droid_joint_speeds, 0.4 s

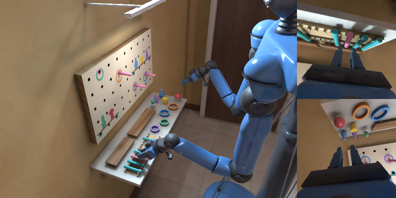R joints 35 3 127 26 -86 -26, 513 -401 178, 76 0 -65, 0 100 0, 27. L joints 0 -6 115 0 -61 -1, 555 216 61, 74 0 -67, 0 100 0, 27. Torso joints 643. Base. Camera 143 951 949, 36 -76 -54, -91 -41 -5

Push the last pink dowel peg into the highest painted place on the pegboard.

[0.00, 0.00, 0.00, 0.00, 0.00, 0.00, 0.71, 0.01, 0.02, -0.27, 0.01, 0.26, -0.01, 0.71, 0.000, 0.000, 0.000, 0.000]
